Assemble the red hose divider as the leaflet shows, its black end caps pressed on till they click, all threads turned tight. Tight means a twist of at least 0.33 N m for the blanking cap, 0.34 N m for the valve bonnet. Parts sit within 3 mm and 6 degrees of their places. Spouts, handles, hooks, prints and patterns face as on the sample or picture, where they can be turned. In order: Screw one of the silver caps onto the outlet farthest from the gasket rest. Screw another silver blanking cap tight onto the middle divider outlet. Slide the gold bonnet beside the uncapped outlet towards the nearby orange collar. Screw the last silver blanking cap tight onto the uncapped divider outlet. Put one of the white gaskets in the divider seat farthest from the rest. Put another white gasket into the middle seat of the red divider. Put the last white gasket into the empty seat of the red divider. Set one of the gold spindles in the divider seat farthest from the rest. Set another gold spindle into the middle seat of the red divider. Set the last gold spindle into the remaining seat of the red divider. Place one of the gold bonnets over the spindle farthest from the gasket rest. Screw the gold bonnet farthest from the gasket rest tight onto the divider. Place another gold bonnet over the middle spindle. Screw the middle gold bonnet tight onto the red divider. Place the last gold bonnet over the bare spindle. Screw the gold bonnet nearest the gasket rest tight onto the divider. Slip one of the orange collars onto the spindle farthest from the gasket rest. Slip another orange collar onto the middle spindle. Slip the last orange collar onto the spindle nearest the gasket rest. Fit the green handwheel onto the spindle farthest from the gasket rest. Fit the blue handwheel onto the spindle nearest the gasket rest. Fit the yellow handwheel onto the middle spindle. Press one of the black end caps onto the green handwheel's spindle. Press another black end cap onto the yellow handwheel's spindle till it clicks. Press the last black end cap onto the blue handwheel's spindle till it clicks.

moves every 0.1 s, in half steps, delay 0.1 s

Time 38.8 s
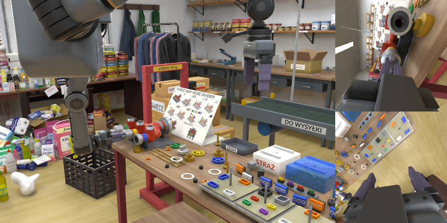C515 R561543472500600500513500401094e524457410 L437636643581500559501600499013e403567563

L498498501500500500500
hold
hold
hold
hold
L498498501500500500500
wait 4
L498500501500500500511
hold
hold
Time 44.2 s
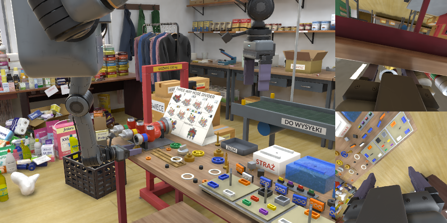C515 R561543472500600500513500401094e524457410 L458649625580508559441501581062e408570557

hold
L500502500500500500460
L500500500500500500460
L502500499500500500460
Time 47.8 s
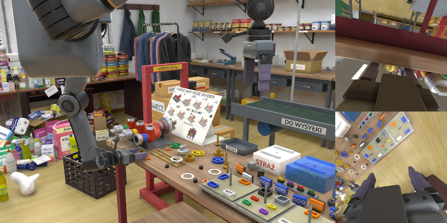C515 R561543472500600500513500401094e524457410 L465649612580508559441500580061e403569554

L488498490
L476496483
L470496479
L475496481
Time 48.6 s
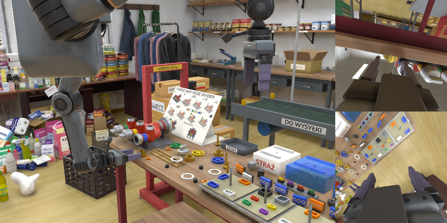C515 R561543472500600500513500401094e524457410 L457648606580508559441500580061e397568551

L463480456483494497500
L479474466466486494500
L505470478449480492471
L525472488440478487500
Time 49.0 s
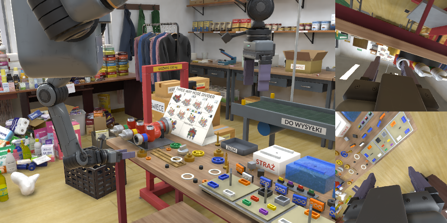C515 R561543472500600500513500401094e524457410 L452643598576518563435518574061e383560553

L533478495439474485500
L540484500438470483500
L543488506438468483500
L544494512438464483500
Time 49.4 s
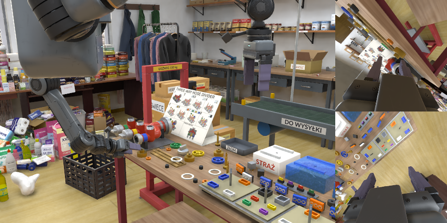C515 R561543472500600500513500401094e524457410 L459639597565541564426554541042e373550560

L543496515440462483500
L542498513442460482500
L540500514443456484500
L540500514443452484500
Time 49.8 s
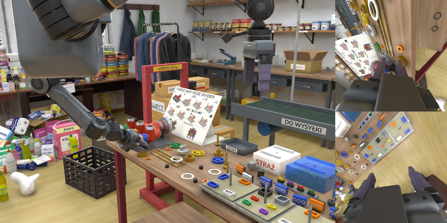C515 R561543472500600500513500401094e524457410 L469638600553561559431571488032e373548563

L542498513446450484500
L540498514446448486500
L540498514447446488500
L540498514450442489500
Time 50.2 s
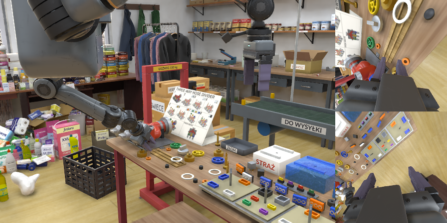C515 R561543472500600500513500401094e524457410 L478638603540579547454562436032e377552561

L541498511454440492500
L542498508454438493500e593572425
L541498511456436497500e620572419
L540498509460436500500
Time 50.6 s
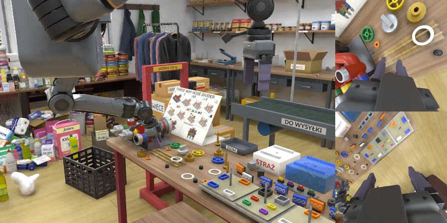C515 R561543472500600500513500401094e524457410 L487637606526591533496535406032e391565549

L542496508461434502500
L540496509464432504500
L543494510467432510500
L542492513470432512500
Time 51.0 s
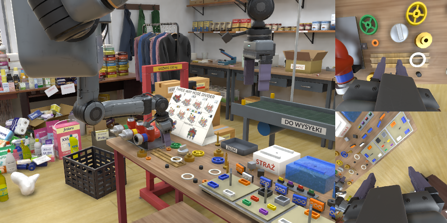C515 R561543472500600500513500401094e524457410 L496636608512598514545507411032e421575539

L547492515474434515500
L559494520483458511500
L571492527495484504500
L558500523
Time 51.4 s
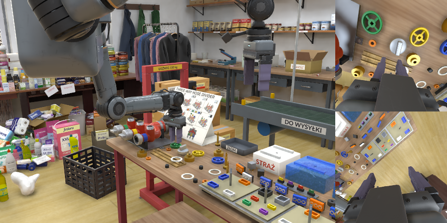C515 R561543472500600500513500401094e524457410 L508635612501600500576499435032e442574548

L533508513500500500500
L513508505
hold
hold
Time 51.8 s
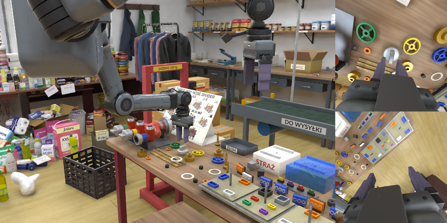C515 R561543472500600500513500401094e524457410 L515636614500600499576500435032e448571554

hold
hold
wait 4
L499512498
L501524497
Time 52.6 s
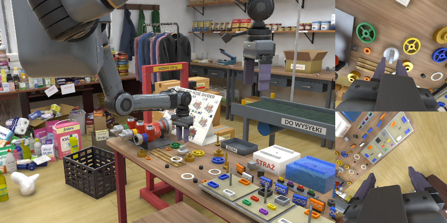C515 R561543472500600500513500401094e524457410 L515636614500600500576500435032e448571554

L502534499
L500540500
L500536500
L500524500
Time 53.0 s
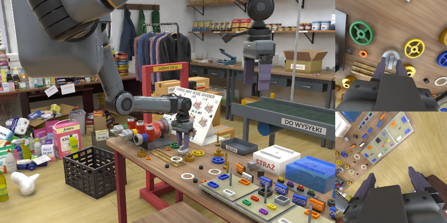C515 R561543472500600500513500401094e524457410 L515644614500600500576500435032e449571555

L501510502
hold
hold
L499502498500500500469
hold
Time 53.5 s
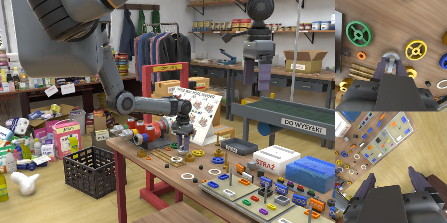C515 R561543472500600500513500401094e524457410 L515646614500600500576500435032e449571555

hold
hold
hold
hold
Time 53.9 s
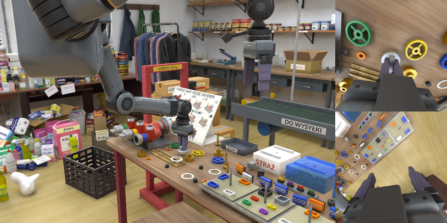C515 R561543472500600500513500401094e524457410 L515646614500600500576500435014e449571555

hold
hold
L500488500
L498472501
L487450500504498498500
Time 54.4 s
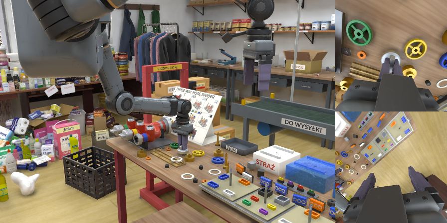C515 R561543472500600500513500401094e524457410 L515645614500600500576500435013e449571555

L473438500509496496500
L462450499522490489500
L455466500532484484500
L450480498535482481500
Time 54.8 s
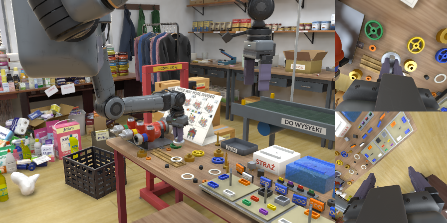C515 R561543472500600500513500401094e524457410 L509634614506599512580503440013e439574549

L451488500536482478500
L451490500535484476500
L448490499534484474500
L449492496532486471500
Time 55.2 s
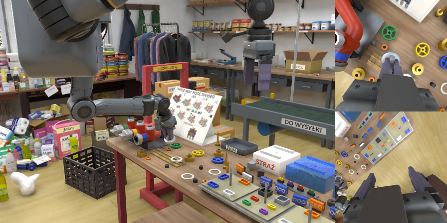C515 R561543472500600500513500401094e524457410 L497631613519590540588503452013e412573546

L449492496532486469500
L449490496531488467500e424472468
L449488496529490464500e434470461
L449488496525492461500e442470455
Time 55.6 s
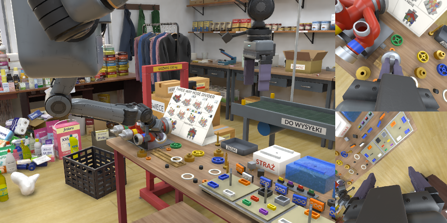C515 R561543472500600500513500401094e524457410 L486629612534571562591490460013e392567541

L450488493524494457500e449468456
L452488493519496453500e454468465
L451486491515502448500
L451484491513508445500
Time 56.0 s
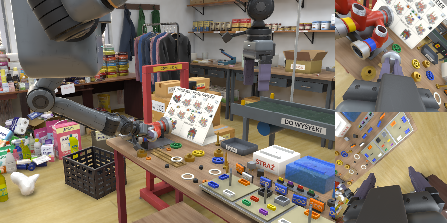C515 R561543472500600500513500401094e524457410 L474627611552545573585465461013e380560532

L452484488508510443500
L454486487500516437500
L451486486496522437500
L433488486494520452500
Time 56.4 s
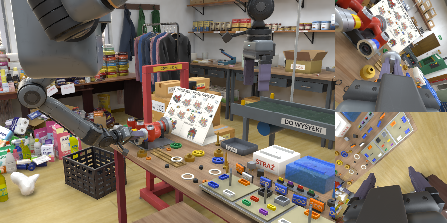C515 R561543472500600500513500401094e524457410 L463624608573514567557433452013e374555529

L418498487493516468500
L411526501496510482500
L421550521
L459558540
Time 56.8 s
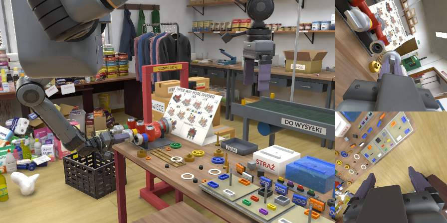C515 R561543472500600500513500401094e524457410 L445628607581501559537421451013e372553530

L495552549
L519530542
L522510527
L512502512
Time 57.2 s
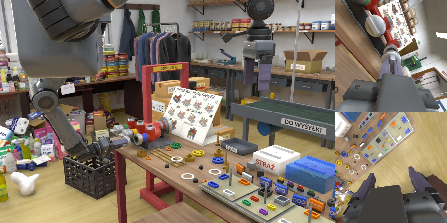C515 R561543472500600500513500401094e524457410 L444636616581500559537421451013e380560538

hold
hold
L512498507
L522498514501500497500
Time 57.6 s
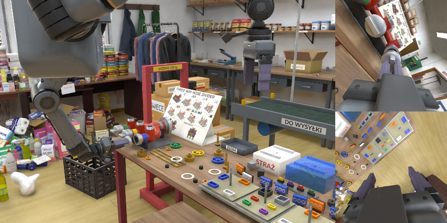C515 R561543472500600500513500401094e524457410 L445637617580501559537421451013e381561539

L530498521
L531498523
L525498519
L514500511504500505500
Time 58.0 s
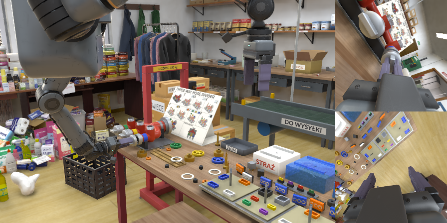C515 R561543472500600500513500401094e524457410 L451637621581500559536421451013e384563541

L506500504525500519500
L503500501549500536500
L503500501566500548500
L503498501574500555500
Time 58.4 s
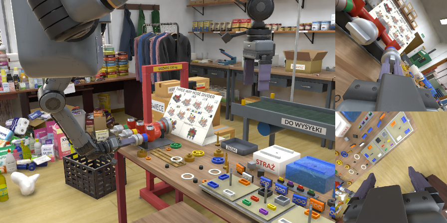C515 R561543472500600500513500401094e524457410 L452637622580500559549445433013e385563544

L503498501579500557500
L502498499580500559500
L502498499580500559500
L504498498580500559500
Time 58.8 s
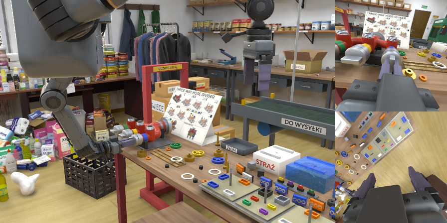C515 R561543472500600500513500401094e524457410 L452637622580500559559516421013e386563548

L504498498580500559500e511502528
L503498496577500558500
L503500496577500558500
L503500496577500556500
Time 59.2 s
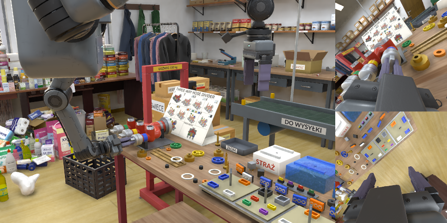C515 R561543472500600500513500401094e524457410 L452637622580500559536580451013e388563553

L503500496563500547500
L503500496546500535500
L502500495532500524500
L502500495523500515500
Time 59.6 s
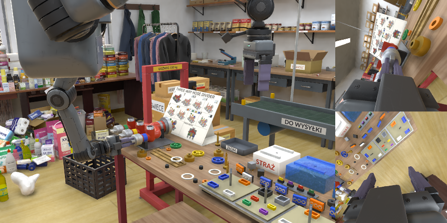C515 R561543472500600500513500401094e524457410 L452637623580500559507599491013e391564557

L502500495514500511500
L502500495508500507500
L502500499496500497500
L502500499496500495500
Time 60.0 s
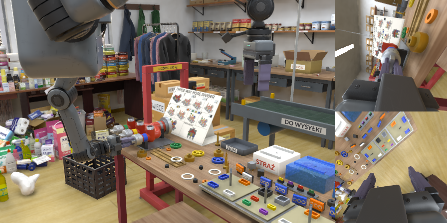C515 R561543472500600500513500401094e524457410 L452636623581500559501600499013e391564557

hold
hold
hold
L501500497497500499511
hold
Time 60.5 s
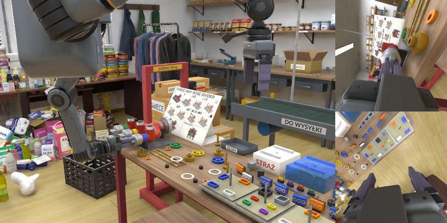C515 R561543472500600500513500401094e524457410 L452636623581500559502600498013e391564557

hold
hold
hold
hold
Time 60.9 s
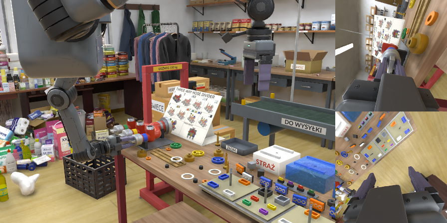C515 R561543472500600500513500401094e524457410 L452636622581500559502600497024e391563557

L495500498
L487500491
L476496478
L464484460
L478468446
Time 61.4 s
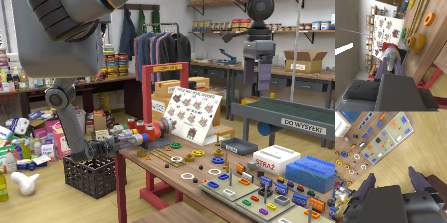C515 R561543472500600500513500401094e524457410 L450636620580500559502600497024e389563556

L523452442
L571452445501500497540
L599474447501500497540
L609498451500498509540
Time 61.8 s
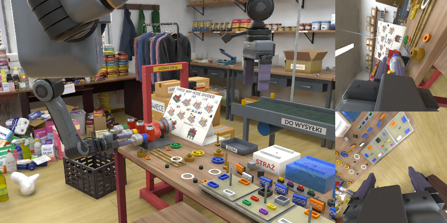C515 R561543472500600500513500401094e524457410 L454627608580500560502600497024e378555557

L606512457498492532540
L598518463494488552531
L593522459488490562500
L591524458483494564500
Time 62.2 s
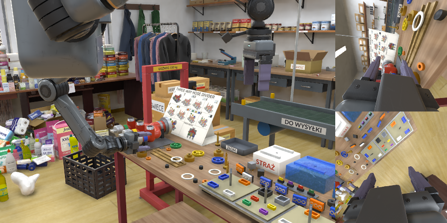C515 R561543472500600500513500401094e524457410 L477629598574518564481598494064e382557562

L588522457478500564500
L587522455474504560500
L586522453469506555500
L586520453466510553500
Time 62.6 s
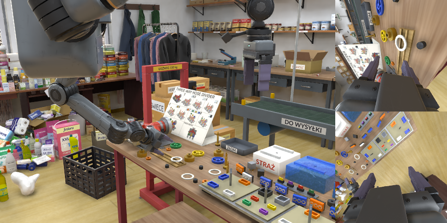C515 R561543472500600500513500401094e524457410 L497634588555560558438576480064e392562564

L586516453462512550500
L584514454461512548500
L584514450459514547500
L583514446457516544500
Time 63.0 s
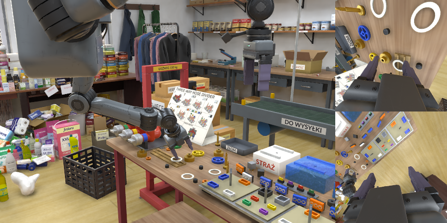C515 R561543472500600500513500401094e524457410 L517637577530589534413540471068e413571560

L584514443455516540500
L585510447462514532500
L586508453479508517500
L570510466
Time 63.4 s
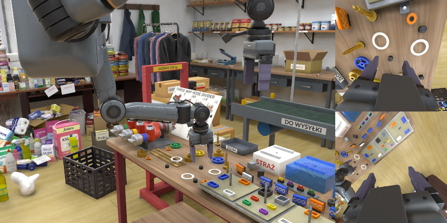C515 R561543472500600500513500401094e524457410 L536640566503600502403503475068e447574542

L542516481500500500500
L521514492
L508506498
hold
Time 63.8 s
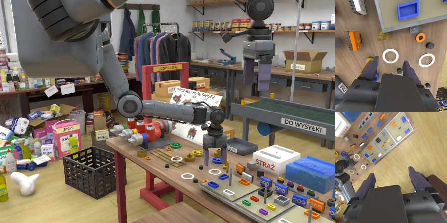C515 R561543472500600500513500401094e524457410 L547643560500600499403500476068e460570542

hold
hold
hold
L501510502
L499522503
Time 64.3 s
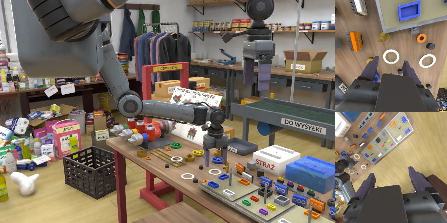C515 R561543472500600500513500401094e524457410 L547643560501600499403501476068e460570542

L498532501
L500538500
L500532500
L501522502
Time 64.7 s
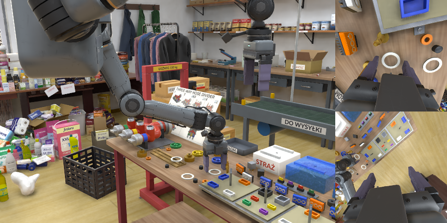C515 R561543472500600500513500401094e524457410 L547651560500600499403500476068e462569543

L500512500
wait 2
L500502500500500500460
L500502500500500500460
L500502500500500500460
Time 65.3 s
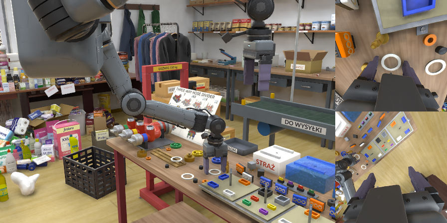C515 R561543472500600500513500401094e524457410 L547653561500600499403500476068e463568544

hold
hold
L502502499500500500460
L502502499500500500490
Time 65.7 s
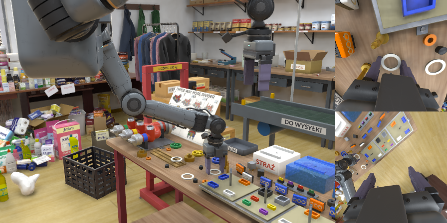C515 R561543472500600500513500401094e524457410 L547653561500600499403500476053e463568544

L500502500500500500490
L499502498500500500490
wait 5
L499488498
L496472502
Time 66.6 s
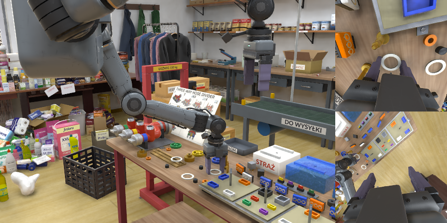C515 R561543472500600500513500401094e524457410 L547653561500600499403500476053e463568544

L488450512
L477434527
L455438553500494500500
L436450574500488500500
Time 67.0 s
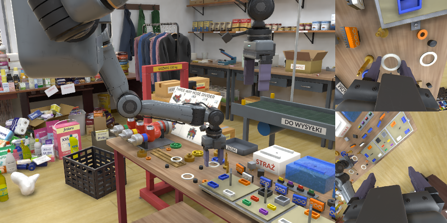C515 R561543472500600500513500401094e524457410 L545642563500600500403500476053e458570543

L423462584500478500500
L421472588500470500500
L422476590501466502500
L422476590501466502500
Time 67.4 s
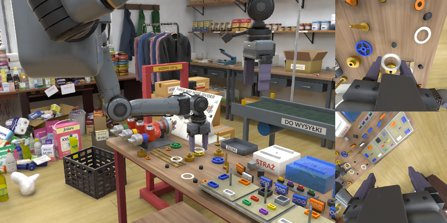C515 R561543472500600500513500401094e524457410 L529633581501600499408501460053e446574543

L422476590501468502500
L421476588500468500500
L423476589500466500500
L423476589501466502500
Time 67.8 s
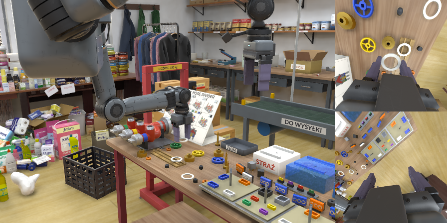C515 R561543472500600500513500401094e524457410 L511628601501600500421501438053e441575544

L423474589501468502500e488498530
L422476590500468500500
L421476588500466500500
L422476587501466502500
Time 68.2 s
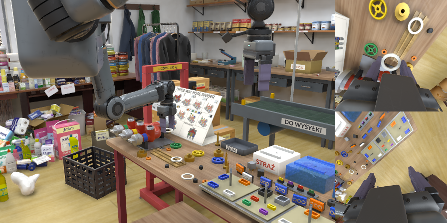C515 R561543472500600500513500401094e524457410 L494622621501600499440500420053e439574549

L423474589501468502500
L423474589500468500500
L423476589500466500500
L422476587501466502500
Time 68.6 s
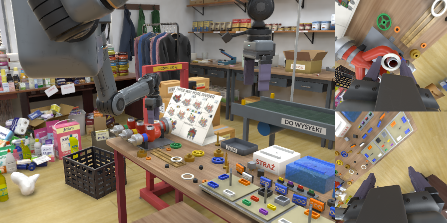C515 R561543472500600500513500401094e524457410 L476617641501600499462500407053e439572559

L421474588501468502500
L421474588500468500500
L423476589500472500500
L426484585501478502500
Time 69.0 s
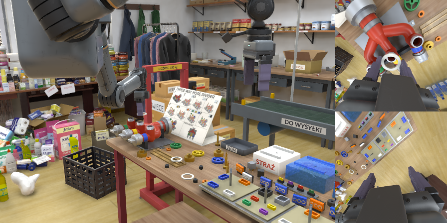C515 R561543472500600500513500401094e524457410 L459611661501600499487500401053e438566574

L435506572501488502500
L451528555
L474534528
L493530508
